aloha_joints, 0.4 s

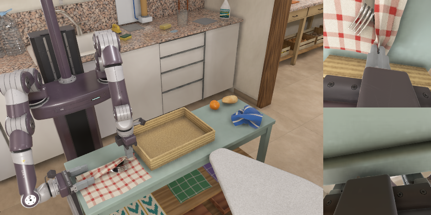R joints 20 69 61 20 -108 -97 -152, 450 -108 23, 1 100 -5, -100 1 -1, 74. L joints -15 38 27 87 0 29 -76, 460 80 40, -1 0 -100, -100 2 1, 3. Torso joints 752. Base. Camera 1292 -233 844, -72 43 -55, 54 84 -5
[-0.266, 0.659, 0.476, 1.512, -0.002, 0.503, -1.319, 0.03, 0.351, 1.200, 1.072, 0.352, -1.893, -1.692, -2.660, 0.79, 0.752, 0.000, 0.000, 0.000]

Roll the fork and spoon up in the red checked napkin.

[-0.266, 0.659, 0.476, 1.512, -0.002, 0.503, -1.319, 0.06, 0.353, 1.239, 1.048, 0.338, -1.894, -1.692, -2.661, 0.79, 0.752, 0.000, 0.000, 0.000]
